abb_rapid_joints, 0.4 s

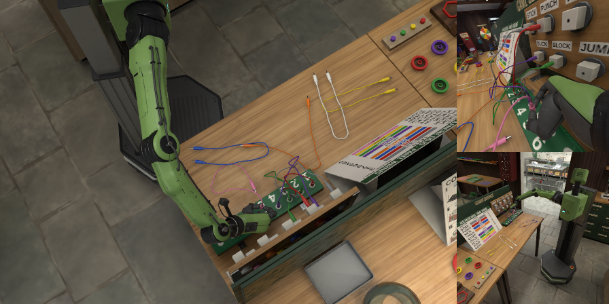R joints -41 83 44 61 128, 330 -640 892, 25 62 -74, 92 -40 -2, 1, tips 17 35 107, 19 57 108, 7 45 63, -10 43 57. Torso joints 674. Base. Camera 255 -1074 2512, 0 36 -93, 99 -14 -6
MoveAbsJ [-40.8,82.9,44.3,60.5,128.4], vmax, fine, tool0;
g_MoveTo 1.2;
Set_thumb [17.4,35.0,106.5];
Set_index [18.7,57.4,108.1];
Set_middle [6.7,45.1,62.9];
Set_ring [-10.5,42.8,56.6];
Set_torso [674.1];
Set_base [0.0,0.0,0.0];

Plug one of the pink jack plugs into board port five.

MoveAbsJ [-40.4,82.8,47.1,52.0,128.0], vmax, fine, tool0;
g_MoveTo 0.1;
Set_thumb [18.4,42.5,102.5];
Set_index [19.7,50.3,104.1];
Set_middle [6.2,45.1,62.8];
Set_ring [-10.5,42.8,55.6];
